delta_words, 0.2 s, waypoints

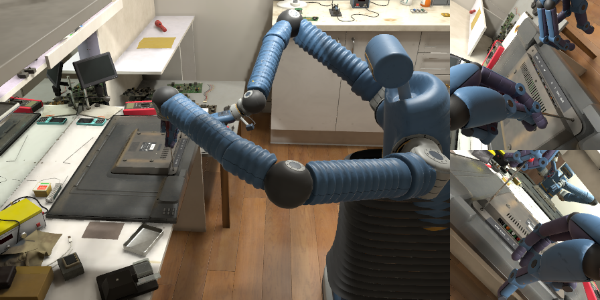R -81 864 1458, -35 94 -1, -94 -35 -3, 35, tips 15 17 144, 24 66 142, 7 66 142, -8 32 70. L -212 783 1336, -17 99 1, 1 1 -100, 0, tips 15 -49 143, 24 -36 140, 5 -45 142, -9 -36 58. Camera 952, -1 52 85, 100 3 0

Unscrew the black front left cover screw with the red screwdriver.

R left 1 down 1 near 1 tipaway 0t500500500m500500500r500500500 L right 8 down 4 away 1 ccw 22t500474491i494509495m499520489r500500501
